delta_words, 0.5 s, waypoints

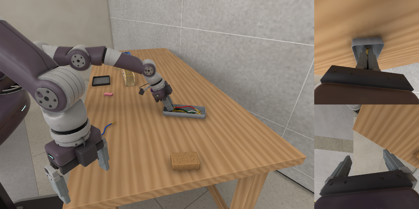R -165 352 286, 0 100 0, 58 0 81, 94. L 61 449 777, 45 89 5, 29 -20 94, 8. Camera 480, 0 49 87, 100 1 0

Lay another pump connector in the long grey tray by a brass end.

R right 0 L right 0 tipaway 0 open 15
